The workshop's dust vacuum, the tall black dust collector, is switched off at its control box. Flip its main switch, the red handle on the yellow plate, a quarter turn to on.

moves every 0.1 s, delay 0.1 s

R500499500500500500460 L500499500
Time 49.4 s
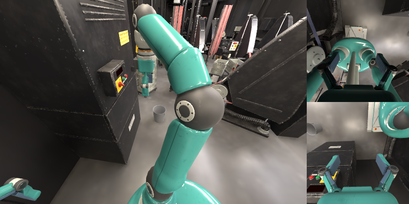C539 R493559345500600500486500401096e522535289 L441564245500600500513500599096e472535187

R498500501499502501460
R495502502496505502460
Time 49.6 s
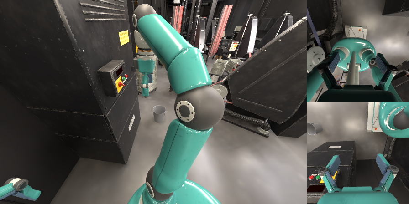C539 R493559345500600500486500401096e522535289 L441564245500600500513500599096e472535187

R492504504493508504500
R490507507491510506460
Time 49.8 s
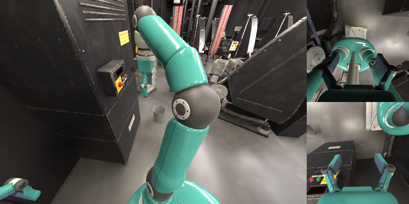C539 R491559345498600496481496402084e521534290 L441564245500600500513500599096e472535187

R488508508490512507465
R487509509489513507500
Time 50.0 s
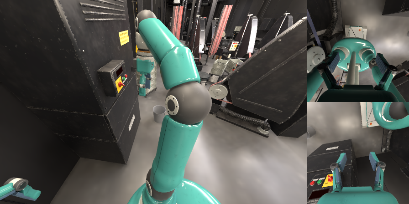C539 R489561347492599489474487404057e517534292 L441564245500600500513500599096e472535187

R488510510489514507500
R489510511489514507500
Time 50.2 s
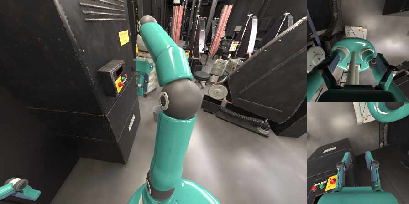C539 R486564349485597482465478409043e514535295 L441564245500600500513500599096e472535187

R490510512489514507500
R491510512490514507500
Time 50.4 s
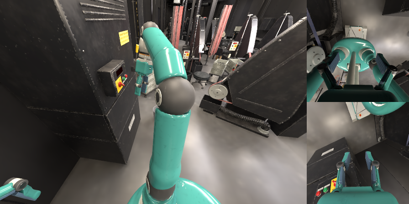C539 R484566351478594476457468416043e512535299 L441564245500600500513500599096e472535187

R491509512490514508500
R491509512489513508500
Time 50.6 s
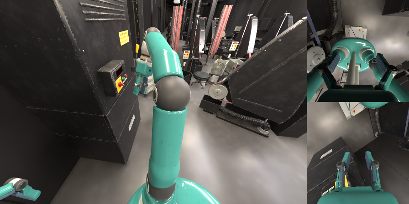C539 R482568354470591471450459424043e510536302 L441564245500600500513500599096e472535187

R492509513489513508500
R493509513489513508500
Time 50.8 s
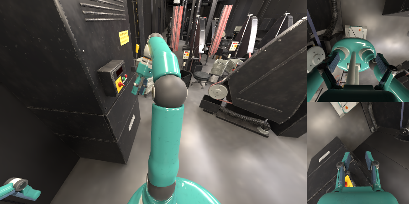C539 R480571357461586467446450433043e510538306 L441564245500600500513500599096e472535187

R493508513489513508500
R493507513489513508500
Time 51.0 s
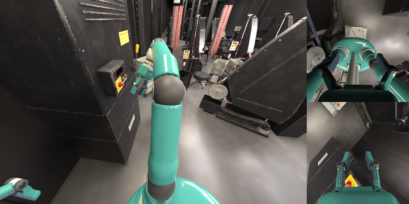C539 R478573360453580464443441443043e509539309 L441564245500600500513500599096e472535187

R493507513489514508500
R493507513489514508500
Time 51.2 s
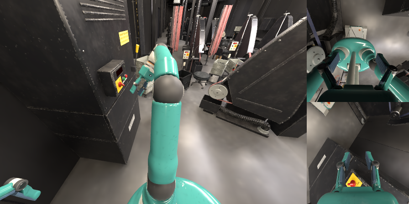C539 R476575363444574462441433455043e509540313 L441564245500600500513500599096e472535187

R494507514489513508500
R494506514488512508500
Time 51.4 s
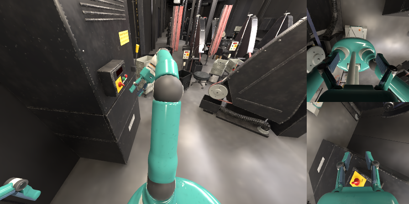C539 R475576366436567463441426467043e510542315 L441564245500600500513500599096e472535187

R493506514488512508500
R493505514489513508500
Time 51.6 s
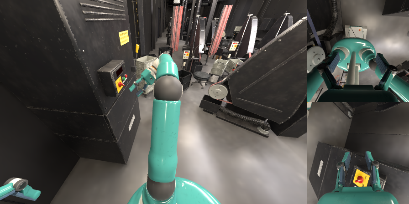C539 R473578369429560463444420480043e510543318 L441564245500600500513500599096e472535187

R494504514489513508500
R494504515488512508500
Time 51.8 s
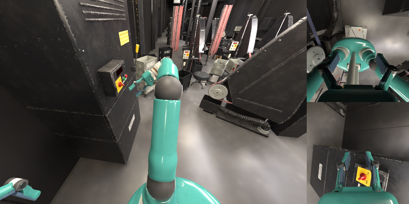C539 R472579372422552466447415492043e511545320 L441564245500600500513500599096e472535187

R494505516488512508500
R493504516488512509500
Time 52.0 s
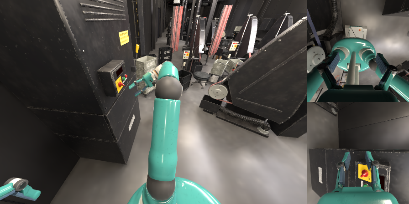C539 R470581376416544468452412505043e512546323 L441564245500600500513500599096e472535187

R493503516488513509500
R494503516488513508500
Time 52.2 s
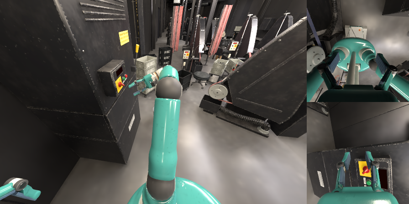C539 R469582379410535473460410518043e512547324 L441564245500600500513500599096e472535187

R494504517488512508500
R493504517488512508500
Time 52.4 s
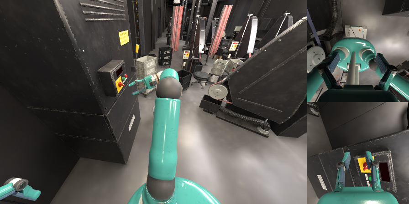C539 R468582382407529477465410527043e513548326 L441564245500600500513500599096e472535187

R493504517488512508500
R493504517488512508500
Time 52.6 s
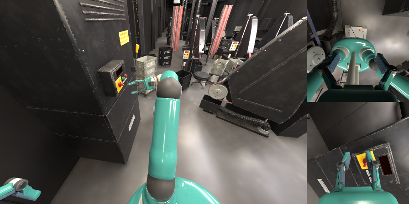C539 R466584387403520485476412541043e513550327 L441564245500600500513500599096e472535187

R493505518488512508500
R493505519487512508500
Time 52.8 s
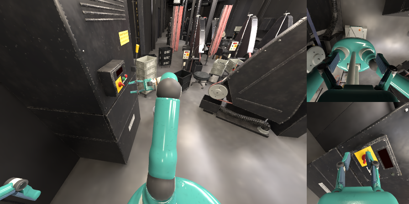C539 R464585391401513493486415551043e513551328 L441564245500600500513500599096e472535187

R494505518488512507500
R494506515489511506500
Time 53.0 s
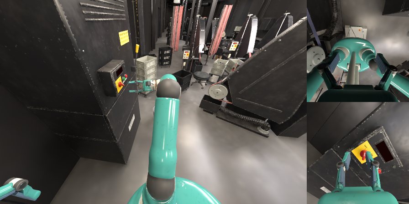C539 R463586395400506501495420560043e513552330 L441564245500600500513500599096e472535187

R495505512491509505500
R497503510493507503500
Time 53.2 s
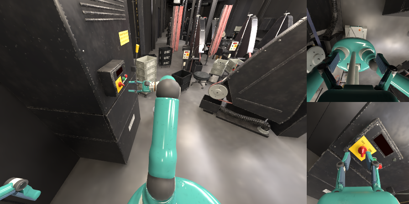C539 R461588398400502508504425566043e513552330 L441564245500600500513500599096e472535187

R498502506496504502500
R499501503498502501500
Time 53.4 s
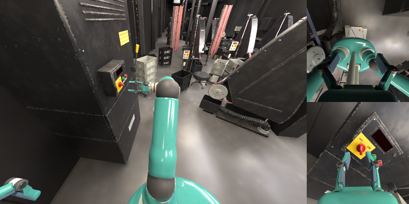C539 R461589400401501513508428569043e512552330 L441564245500600500513500599096e472535187

hold
R500498500
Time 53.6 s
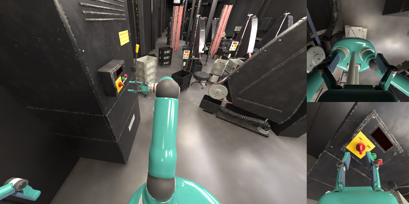C539 R460589401401500514509429570043e512552331 L441564245500600500513500599096e472535187

hold
hold
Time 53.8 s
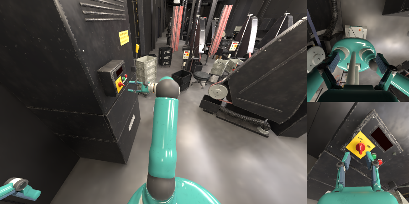C539 R460589401401500514509429570043e512552331 L441564245500600500513500599096e472535187

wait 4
R501498500
hold
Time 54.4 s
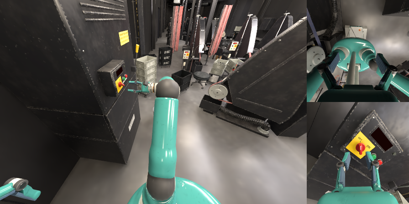C539 R460589400401500514509429570043e512552331 L441564245500600500513500599096e472535187

hold
R499499500
R493499504
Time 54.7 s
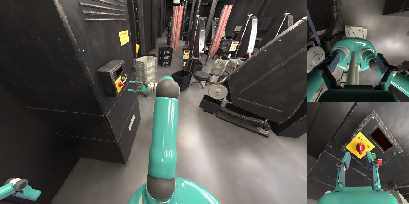C539 R460589401401500514509429570043e512552331 L441564245500600500513500599096e472535187

R487499508
R481499510499500501500
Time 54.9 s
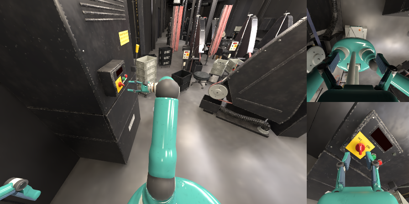C539 R459589401401500514509429570043e512553331 L441564245500600500513500599096e472535187

R478498509
R479498507500500500500
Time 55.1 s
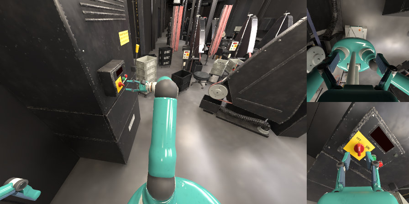C539 R455589403401500513510429570043e511554332 L441564245500600500513500599096e472535187

R483498504500500500460
R489499502500500500460
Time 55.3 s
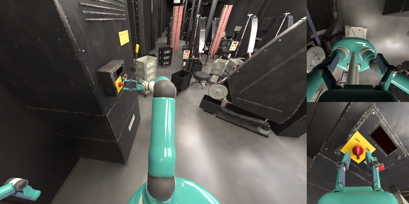C539 R450588405401500513509429570043e509555334 L441564245500600500513500599096e472535187

R494499501500500500460
hold
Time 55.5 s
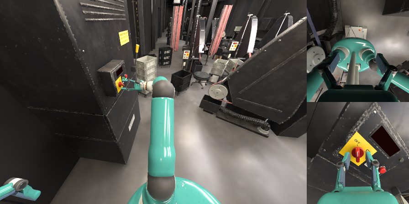C539 R447588405401500513509430570043e508555334 L441564245500600500513500599096e472535187

R500499500500500500462
hold
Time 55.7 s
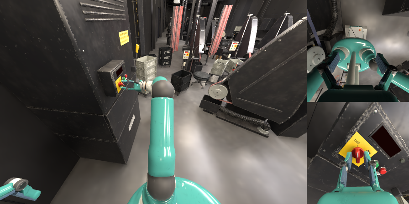C539 R447588406401500513509430570027e508555334 L441564245500600500513500599096e472535187

hold
hold
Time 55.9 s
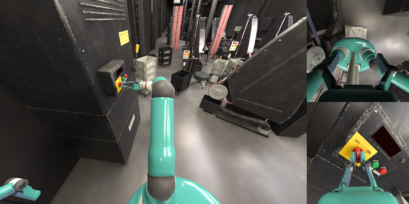C539 R447588406401500513509430570011e508555334 L441564245500600500513500599096e472535187

hold
R500499500489500502500
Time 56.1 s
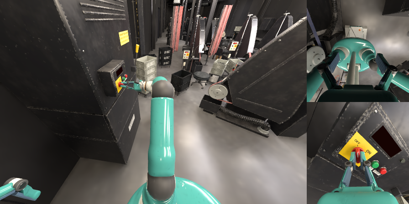C539 R447588406401500513509429570011e508555334 L441564245500600500513500599096e472535187

R500499500477500503500
R500499500465500505500
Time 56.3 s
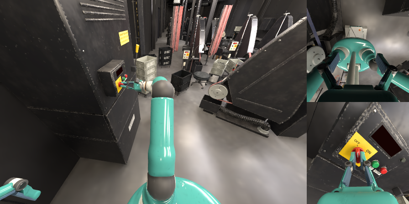C539 R447588406401500513510434574011e508555334 L441564245500600500513500599096e472535187

R500499500456500506500
R500499500453500506500
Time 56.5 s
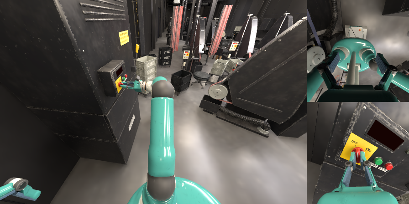C539 R447588406401500513512455588011e508555334 L441564245500600500513500599096e472535187

R500499500453500506500
R500499500453500506500
